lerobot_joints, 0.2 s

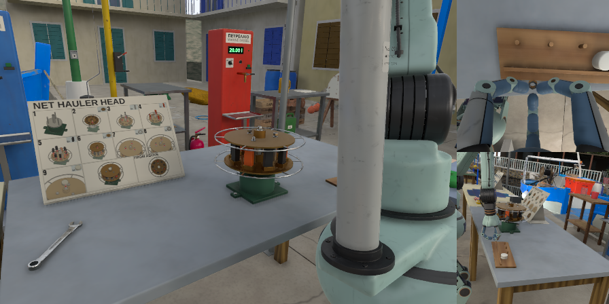R joints 61 28 131 53 19 13, 196 -323 52, 17 -1 -99, -55 -83 -9, 13, tips 0 -16 132, 12 8 132, -11 7 131. Torso joints 275. Base. Camera -271 539 403, 78 -54 -31, -56 -83 2
{"j1.pos": 60.6, "j2.pos": 27.8, "j3.pos": 131.2, "j4.pos": 53.4, "j5.pos": 18.8, "j6.pos": 13.0, "grip.pos": 9, "thumb_x.pos": 0.0, "thumb_y.pos": -15.6, "thumb_z.pos": 132.3, "index_x.pos": 12.4, "index_y.pos": 8.0, "index_z.pos": 131.6, "middle_x.pos": -11.1, "middle_y.pos": 6.6, "middle_z.pos": 131.0, "t1.pos": 275.0, "forward.pos": 0.0, "left.pos": 0.0, "turn_left.pos": 0.0}

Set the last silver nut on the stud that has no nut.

{"j1.pos": 60.2, "j2.pos": 21.5, "j3.pos": 131.6, "j4.pos": 40.7, "j5.pos": 23.9, "j6.pos": 22.4, "grip.pos": 7, "thumb_x.pos": 0.0, "thumb_y.pos": -14.7, "thumb_z.pos": 130.6, "index_x.pos": 11.1, "index_y.pos": 6.0, "index_z.pos": 130.3, "middle_x.pos": -10.9, "middle_y.pos": 6.6, "middle_z.pos": 131.0, "t1.pos": 275.1, "forward.pos": 0.0, "left.pos": 0.0, "turn_left.pos": 0.0}
